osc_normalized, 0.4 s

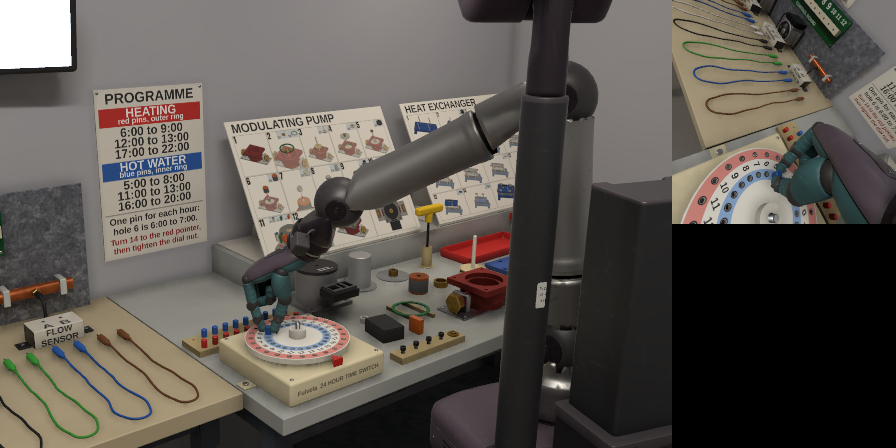R 318 373 69, 0 0 -100, 61 79 -1, 0, tips 15 35 125, 16 55 126, 7 45 63, -10 43 56, -22 42 51. Base. Camera -823 703 585, 89 -35 -28, -36 -93 1

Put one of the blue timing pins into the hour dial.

[0.000, 0.000, 0.000, 0.000, 0.000, 0.000, 0.88, -0.003, -0.111, 0.025, -0.013, 0.105, 0.028, 0.000, 0.000, 0.000, 0.000, 0.000, 0.000, 0.000, 0.000, 0.000, 0.000, 0.000, 0.000]
